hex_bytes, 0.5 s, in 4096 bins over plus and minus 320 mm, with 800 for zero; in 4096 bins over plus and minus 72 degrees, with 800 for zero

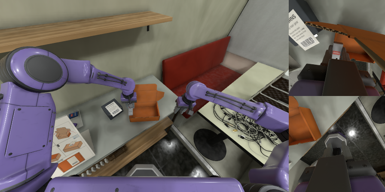R 223 544 334, -14 99 2, 99 14 0, 32. L -98 564 387, -1 100 2, 100 1 8, 29. Base. Camera 682, 0 76 65, 100 0 0

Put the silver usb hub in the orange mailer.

800800800800800800A888389A19DA800805810FEE800800800
